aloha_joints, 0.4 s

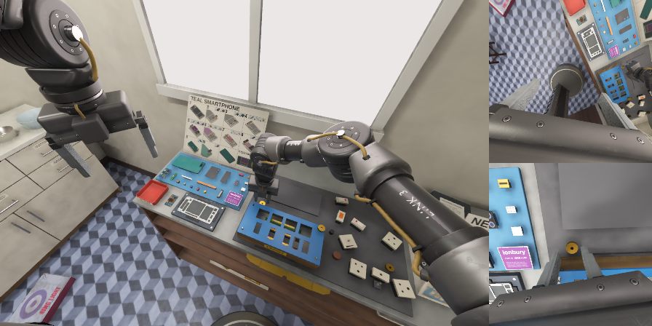R joints 82 -6 -125 56 -57 11 -13, 577 -41 854, 1 0 -100, -15 -99 0, 38. L joints 145 39 -115 131 -71 39 -152, 380 259 1267, 0 0 -100, 48 -88 0, 110. Torso joints 839. Base. Camera 130 5 1535, 69 4 -72, 6 -100 0
[2.536, 0.684, -2.004, 2.291, -1.248, 0.686, -2.658, 1.00, 1.438, -0.108, -2.184, 0.983, -0.991, 0.195, -0.227, 0.35, 0.839, 0.000, 0.000, 0.000]

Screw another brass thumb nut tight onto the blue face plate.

[2.535, 0.684, -2.004, 2.290, -1.248, 0.687, -2.657, 1.00, 1.401, -0.117, -2.203, 0.935, -0.969, 0.196, -0.250, 0.35, 0.839, 0.000, 0.000, 0.000]
